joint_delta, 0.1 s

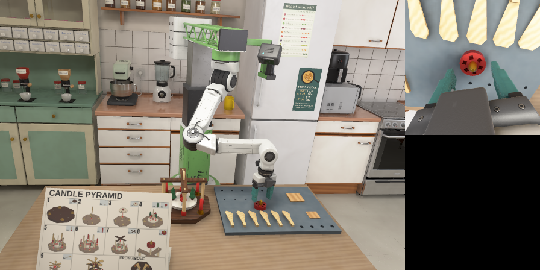R joints 52 55 -109 118 51 -92 66, 735 71 69, 0 0 -100, 8 -100 0, 68. Torso joints 528. Base. Camera 1811 -602 834, -88 30 -36, 30 95 6

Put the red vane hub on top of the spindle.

R503486481475479521489500 B500500500
